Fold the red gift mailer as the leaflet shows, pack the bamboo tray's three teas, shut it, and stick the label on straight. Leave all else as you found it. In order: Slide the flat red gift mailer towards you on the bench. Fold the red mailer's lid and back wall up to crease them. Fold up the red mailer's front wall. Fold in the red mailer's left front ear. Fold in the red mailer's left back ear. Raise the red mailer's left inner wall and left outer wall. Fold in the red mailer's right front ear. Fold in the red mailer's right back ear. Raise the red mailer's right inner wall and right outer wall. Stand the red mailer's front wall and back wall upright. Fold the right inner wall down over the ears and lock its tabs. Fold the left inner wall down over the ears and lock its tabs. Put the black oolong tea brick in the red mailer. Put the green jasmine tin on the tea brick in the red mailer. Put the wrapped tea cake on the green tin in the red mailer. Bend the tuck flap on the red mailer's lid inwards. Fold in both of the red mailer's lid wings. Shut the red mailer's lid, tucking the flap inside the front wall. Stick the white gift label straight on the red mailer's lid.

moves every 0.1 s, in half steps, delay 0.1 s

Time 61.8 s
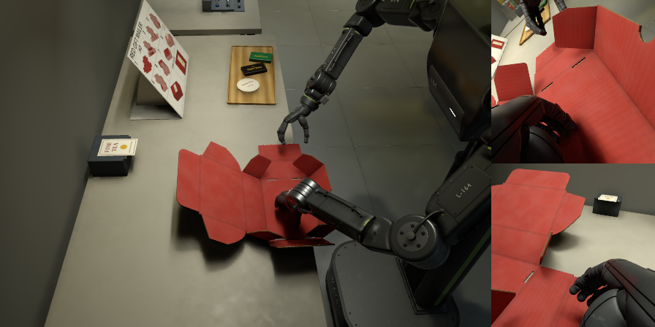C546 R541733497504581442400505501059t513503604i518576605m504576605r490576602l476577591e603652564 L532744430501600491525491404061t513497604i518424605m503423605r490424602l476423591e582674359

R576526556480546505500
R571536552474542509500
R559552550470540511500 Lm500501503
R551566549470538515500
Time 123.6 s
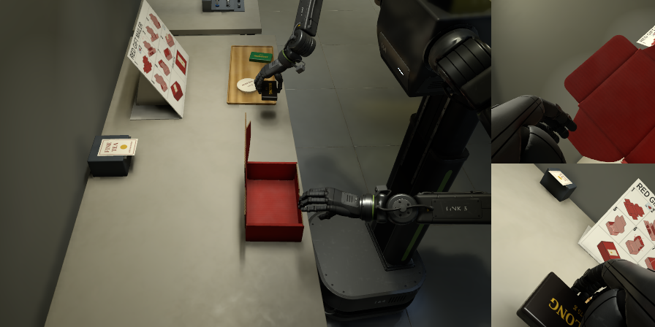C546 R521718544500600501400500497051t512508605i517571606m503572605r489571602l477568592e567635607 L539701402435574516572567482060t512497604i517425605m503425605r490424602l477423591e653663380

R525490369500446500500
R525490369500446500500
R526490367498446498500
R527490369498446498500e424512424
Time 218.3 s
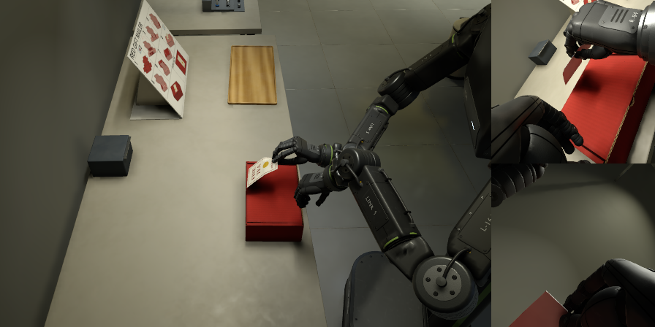C546 R520703445412547503453412501000t512535604i517544605m503543605r490540601l477540592e615687502 L540706412506600496588493453016t513475604i517446605m503447605r489445602l477444592e582663330

hold
R512518498500498500500 L471502521496492492500e465496533
R522536495498496500500 L439504540494484484500e434490566
R530550495 L411504556491476476500e410478592
R530554499 L400504563489474474500e407466605
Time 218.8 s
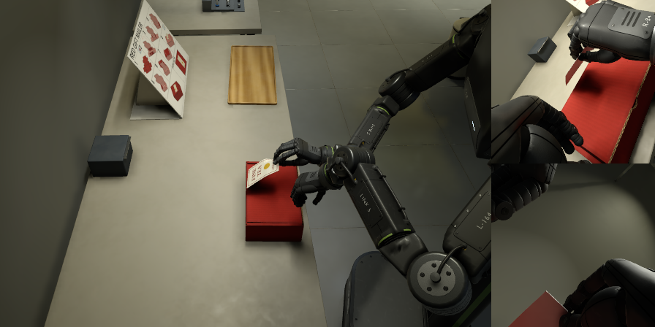C546 R520704445412547502453412501000t512535604i517544605m503543605r490540601l477540592e615688502 L539706413508600496589491454016t513475604i517446605m503447605r489445602l477444592e578663333

R532552499500498500500 L398502565489474472500e409456612
R536550499 L402504567489474474500e417450618
R536550499 L422518584e429452624
R534552499 L445536602496488492500e443456628
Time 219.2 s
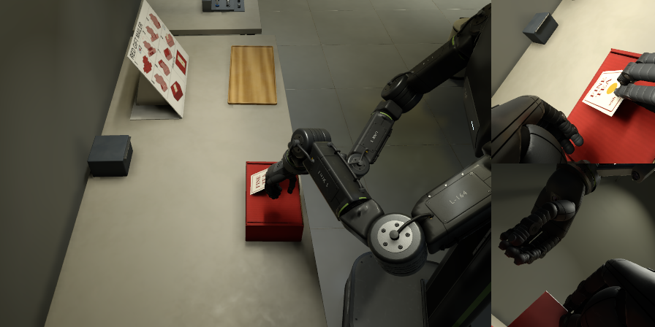C546 R525714444412547501453412500000t512535604i517544605m503543605r490540601l477540592e618689501 L521707423526596492591473470016t513475604i517446605m503447605r489445602l477444592e564657350

R530554499 L461550617e460472637
R526554499 L471554617e478490637
R518540500t501512496i499490496m501495498 L482540589
hold
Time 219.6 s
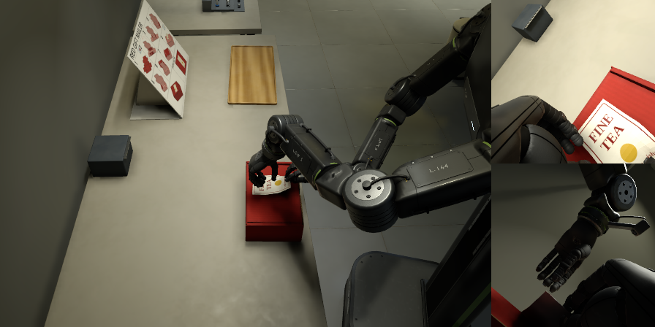C546 R530722444412547501453412500000t512535604i517544605m503543605r490540601l477540592e621691499 L513714440531595492591468475016t513475604i517446605m503447605r489445602l477444592e556652371

hold
hold
R502500500
L502500502
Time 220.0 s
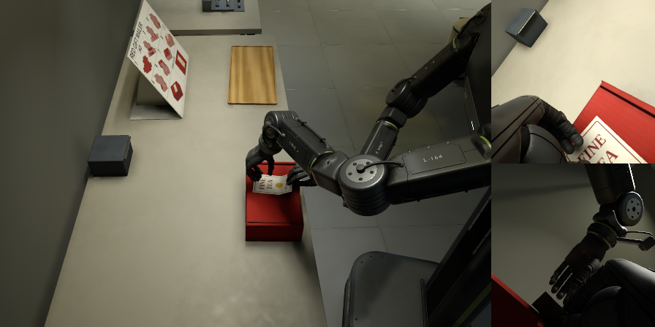C546 R531725444412547501453412500000t512535605i516544605m504543605r490541601l477540592e621692498 L512717446530595492592469475016t513475604i517446605m503447605r489445602l477444592e556653378

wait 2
Rt501513495m500497499
hold
R502498502500498500500
R502498504500494500500
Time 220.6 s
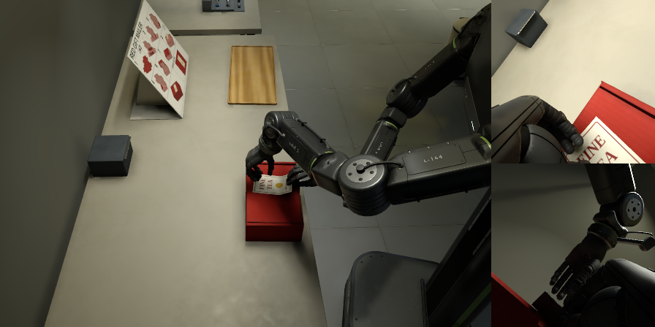C546 R531725444412547501453412500000t513535605i516544605m504543606r490541601l477540592e621692498 L512717446530595492592469475016t513475604i517446605m503447605r489445602l477444592e556653378

R502500506500490500500
R502500508500488500500
R502500506500490500500
hold
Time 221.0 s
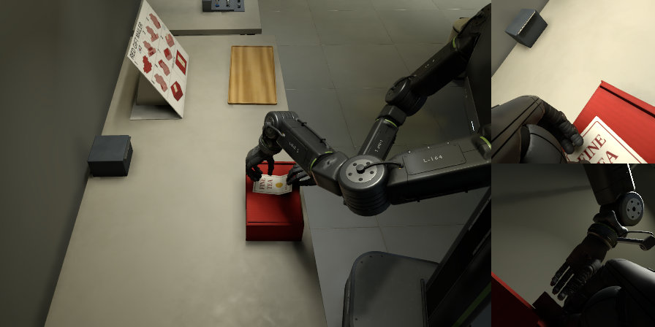C546 R531725444412547497453412498000t513535605i516544605m504543606r490541601l477540592e621691500 L512717446530595492592469475016t513475604i517446605m503447605r489445602l477444592e556653378

hold
R502498502
hold
hold
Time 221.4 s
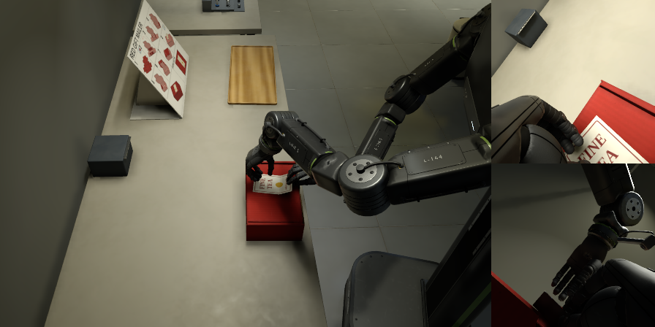C546 R531725445412547495453412497000t513535605i516544605m504543606r490541601l477540592e621691501 L512717446530595492592469475016t513475604i517446605m503447605r489445602l477444592e556653378

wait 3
R502498502
hold
Rt500513495i500491496r500498499
hold
hold
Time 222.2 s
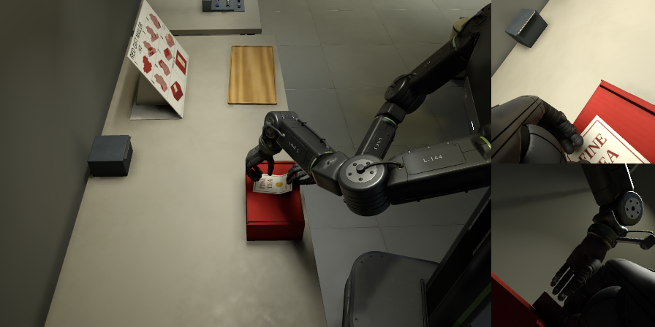C546 R531725445412547495453412497000t513535605i516544605m504543606r490541601l477540592e621691502 L512717446530595492592469475016t513475604i517446605m503447605r489445602l477444592e556653378

hold
L515502474500516500500
L529506447500530500500
L540510425500544500500
L544510417500548500500
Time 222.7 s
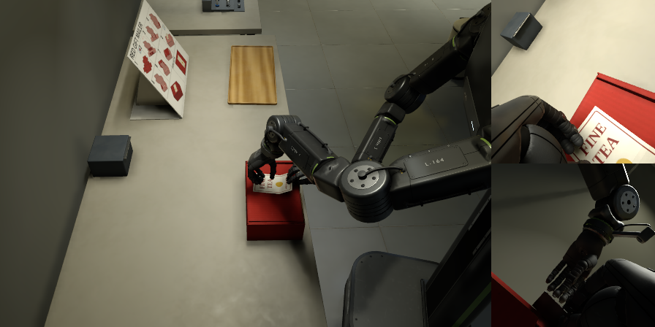C546 R531725445412547495453412497000t513535605i517544605m504543606r489541601l477540592e621691502 L514718442529595489589469467016t513475604i517446605m503447605r489445602l477444592e556653374

L546510415500550500500
L546512417500548500500
L538524431500540498500
L531536447500530498500
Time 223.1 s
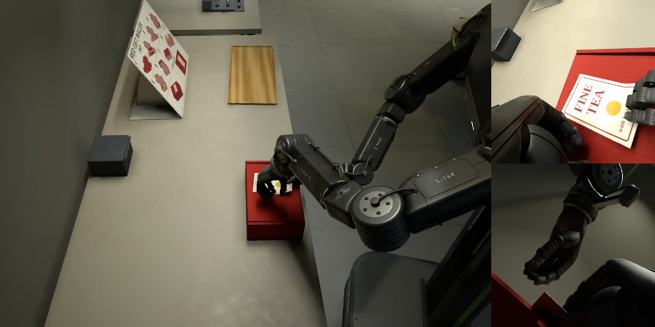C546 R531725445412547495453412497000t512535605i517544605m504543606r489541601l477540592e621690502 L520719430525595483579470447016t513475604i517446605m503447605r489445602l477444592e559653358

L519542467498520498500
L512538484
R498494502498502500500 L504524494500504500500
R494488504498504500500
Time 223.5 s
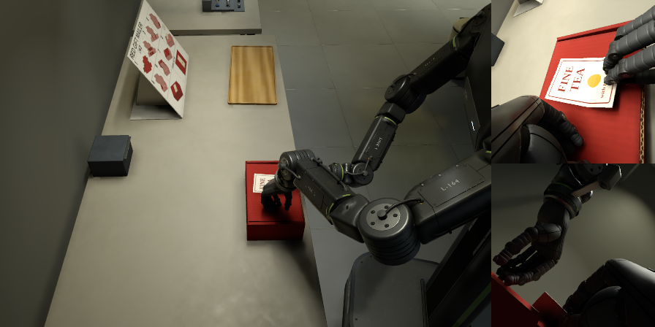C546 R531725445412547495453412497000t512535605i517544605m504543606r489541601l477540592e621690502 L523726423523595479571469436016t513475604i517447605m503447605r489445602l477444592e561655353

R492482504500506500500t500513495r501497499
R490480504500508500500 L504506498
R488480502 Li500498500
R488480502 Li501497501m500499501
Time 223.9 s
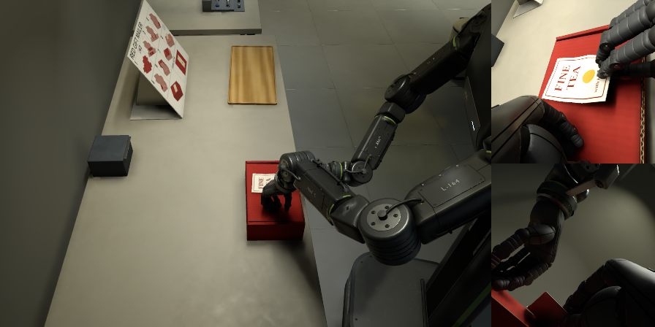C546 R530723446412547498453412499000t512535605i517544605m504543606r490539601l477540592e621690502 L523726423523595480571470436015t513475604i517448605m503447605r489445602l477444592e561655353

R488480502
R488480502r500501501
R488480502 Li500496501
R490480502
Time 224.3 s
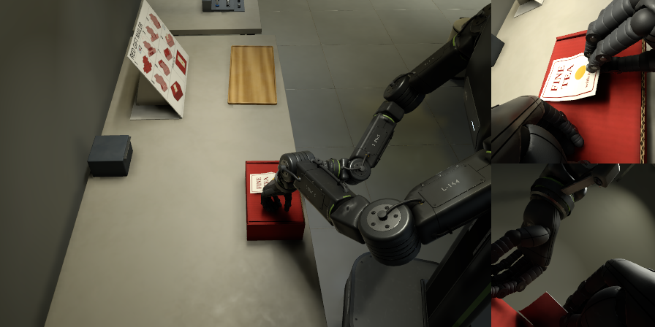C546 R528720446412547498453412499000t512535605i517544605m504543606r490539601l477540592e620690502 L523726423523595480571470436015t513475604i518448605m503447605r489445602l477444592e562655352

R492486500 Lm500498501
hold
Li501495501
hold
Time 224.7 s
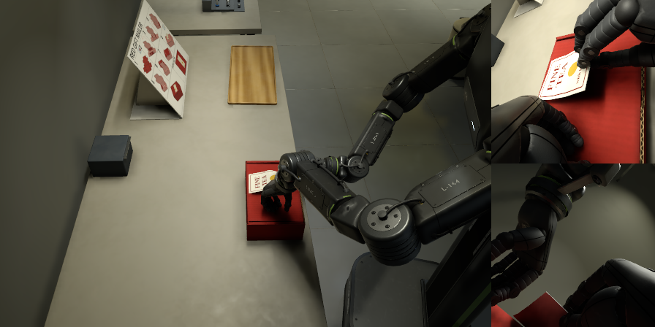C546 R526718446412547498453412499000t512535605i517544605m504543606r490539601l477540592e619689502 L523726423523595480571470436015t513475604i518448605m503447605r489445602l477444592e562655352

R502498500 Li501495502
Li500495502
L504502500
R508500500502500502500 L504488500i500494501m500498501
R514500498506500502500 L500468502498498500500e492480498
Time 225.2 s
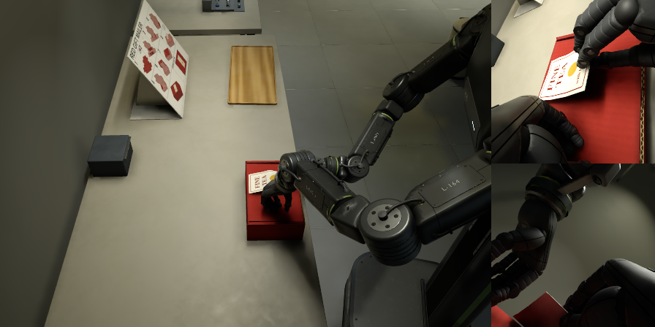C546 R526718446412547498453412499000t512535605i517544605m504543606r490539601l477540592e619689502 L523726423523595480571470436015t513475604i518448605m503447605r489445602l477444592e562655352

R520502497 L488452516500486500500
R522502495508500500500 L475442533500474500500i500501500m500501500
R520508497 L465450551500462500500i500504499m500501499
R516512500 L464464565500458500500
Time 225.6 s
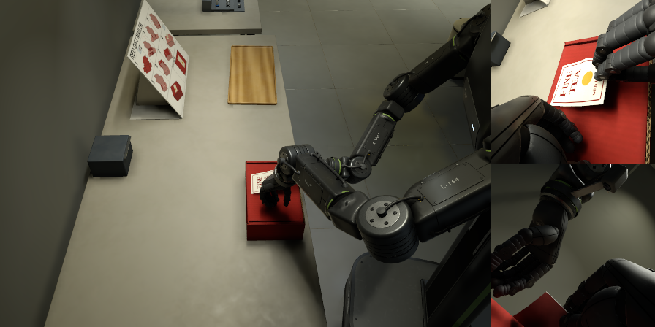C546 R528718445412547500453412497000t512535605i517544605m504543606r490539601l477540592e620690503 L522721425524595481574469440019t513475604i518442606m503445606r489445602l477444592e560652353

R514518500 L464480575498456500500
R512518500 L468492581500456500500
L470498583500454500500
R506506500 L474502581500458502500
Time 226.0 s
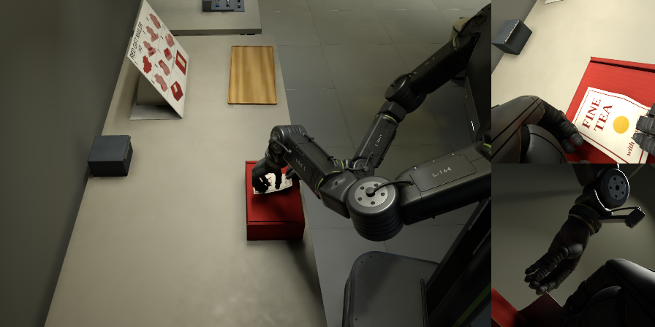C546 R530720445412547501453412495000t512535605i517544605m504543606r490539601l477540592e621691502 L517717434528595486584469456016t513475604i518446605m503446605r489445602l477444592e557652365

L482502559500468502500
L491500534
hold
hold
